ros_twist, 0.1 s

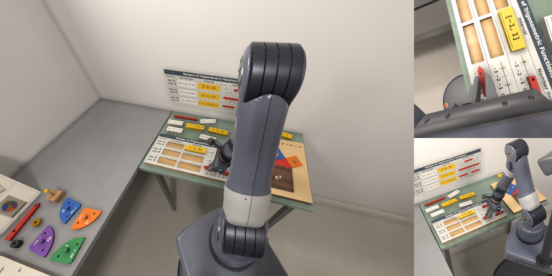R 357 -63 53, 28 35 -89, 77 -64 0, 13. Base. Camera 11 120 719, 59 -28 -76, -42 -91 0

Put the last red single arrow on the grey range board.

twist: {linear: {x: -0.004, y: 0.004, z: -0.023}, angular: {x: 0.00, y: 0.00, z: 0.00}}
gripper: {position: 0.000}
cmd_vel: {linear: {x: 0.000, y: 0.000}, angular: {z: 0.00}}
